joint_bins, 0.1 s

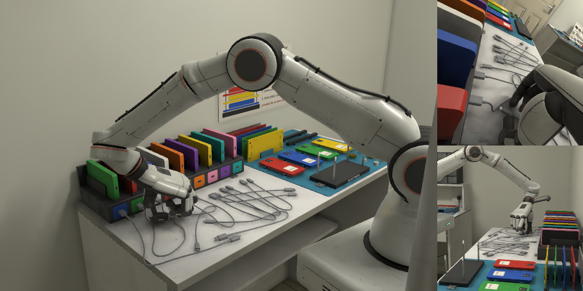R joints -37 54 72 -59 104 121, 595 251 0, 7 -7 -100, -25 -97 6, 8, tips 24 45 154, 25 89 156, 9 61 105, -14 57 93, -30 56 85. Torso joints 518. Base. Camera -317 684 572, 79 -51 -34, -55 -84 -2

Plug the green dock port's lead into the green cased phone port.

128 129 128 128 127 128 16 128 128 128 128 128 128 128 128 128 128 128 128 128 128 128 128 128 128 128
